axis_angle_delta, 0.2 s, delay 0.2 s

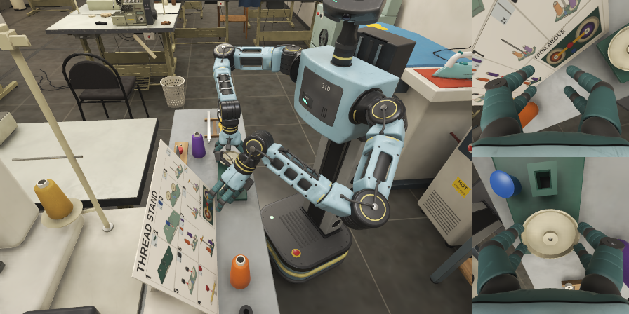R 396 -122 41, 1 0 -100, 88 -47 1, 77, tips 18 -46 131, 19 47 131, -19 47 131, -19 -47 131. L 542 141 131, 47 -10 -88, -79 -49 -37, 46, tips 19 31 131, 19 -31 131, -19 -31 131, -19 31 131. Base. Camera 725 631 754, -32 -68 -66, -91 42 1

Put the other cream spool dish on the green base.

right position: 0.0 0.0 -1.0; gripper: 6.3; thumb: 0.0 0.9 0.0; index: 0.0 -1.6 0.1; middle: 0.0 -1.4 0.0; ring: 0.0 1.5 0.1
left position: 0.0 0.0 0.0; rotation: 0.99 -0.16 0.02 0.1; thumb: 0.0 0.0 0.0; index: 0.0 0.0 0.0; middle: 0.0 0.0 0.0; ring: 0.0 0.0 0.0
base: 0.0 0.0 0.0
